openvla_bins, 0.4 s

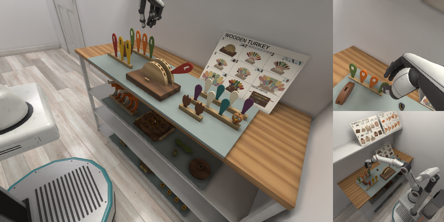R -114 -509 875, -22 62 75, 65 -47 59, 24, tips 21 44 177, 33 89 178, 9 89 178, -14 57 94, -31 56 85. Base. Camera 1297, 12 -75 -65

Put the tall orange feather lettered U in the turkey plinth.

92 91 171 111 140 113 45 128 128 128 128 128 128 128 128 128 128 128 128 128 128 128 128 128 128
